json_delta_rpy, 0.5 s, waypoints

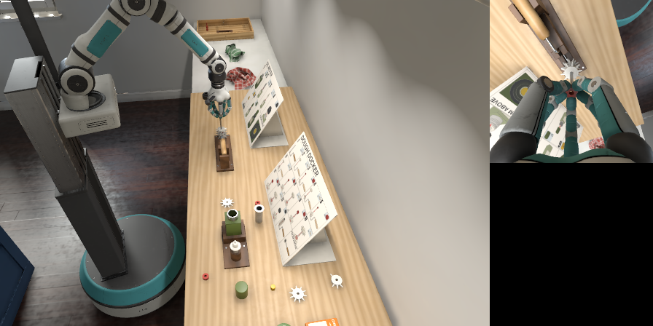R 599 31 168, 0 0 -100, 16 99 0, 16, tips 0 -16 146, 15 -5 146, 10 13 146, -9 13 146, -14 -5 146. Base. Camera 271 -1272 1059, 24 70 -67, 94 -34 -2

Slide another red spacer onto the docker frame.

{"arm": {"position": {"x": 0.3, "y": 0.1, "z": -18.1}, "grip": 0.01, "thumb": {"thumb_x": 0.0, "thumb_y": 9.1, "thumb_z": -5.0}, "index": {"index_x": -12.0, "index_y": 4.1, "index_z": -7.1}, "middle": {"middle_x": -7.4, "middle_y": -11.5, "middle_z": -7.7}, "ring": {"ring_x": 7.2, "ring_y": -10.0, "ring_z": -6.1}, "little": {"little_x": 11.5, "little_y": 5.4, "little_z": -7.0}}}
